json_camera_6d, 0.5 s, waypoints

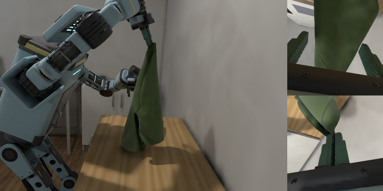R 26 -240 976, 34 90 26, 59 -42 69, 3. L -32 -5 1236, 10 69 -71, 99 2 16, 91. Base. Camera 1370, 6 -96 -26
{"right": {"position": [0.026, -0.240, 0.976], "rotation": [-0.732, 0.074, 0.677, 0.593, -0.420, 0.687], "gripper": 0.003}, "left": {"position": [-0.032, -0.005, 1.236], "rotation": [-0.125, 0.719, 0.683, 0.987, 0.021, 0.159], "gripper": 0.091}, "base": [0.000, 0.000, 0.000]}

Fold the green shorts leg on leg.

{"right": {"position": [0.032, -0.241, 0.975], "rotation": [-0.802, 0.282, 0.526, 0.379, -0.440, 0.814], "gripper": 0.005}, "left": {"position": [-0.032, -0.005, 1.236], "rotation": [-0.127, 0.721, 0.681, 0.986, 0.020, 0.164], "gripper": 0.091}, "base": [0.000, 0.000, 0.000]}
